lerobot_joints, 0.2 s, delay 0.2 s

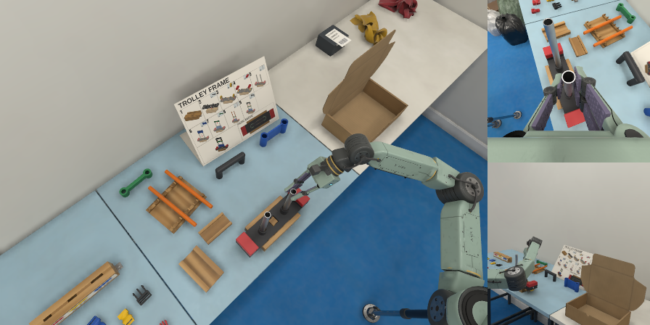R joints 62 95 -73 101 -59 67 -31, 767 58 232, 24 67 -70, 94 -34 -1, 19. Torso joints 602. Base. Camera 632 444 1142, 32 -33 -89, -68 -74 3
{"j1.pos": 62.4, "j2.pos": 95.0, "j3.pos": -72.9, "j4.pos": 100.6, "j5.pos": -58.8, "j6.pos": 66.5, "j7.pos": -31.4, "grip.pos": 16, "t1.pos": 602.4, "forward.pos": 0.0, "left.pos": 0.0, "turn_left.pos": 0.0}

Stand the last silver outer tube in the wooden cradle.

{"j1.pos": 62.0, "j2.pos": 95.2, "j3.pos": -73.1, "j4.pos": 100.2, "j5.pos": -58.8, "j6.pos": 66.8, "j7.pos": -31.2, "grip.pos": 29, "t1.pos": 602.5, "forward.pos": 0.0, "left.pos": 0.1, "turn_left.pos": 0.0}
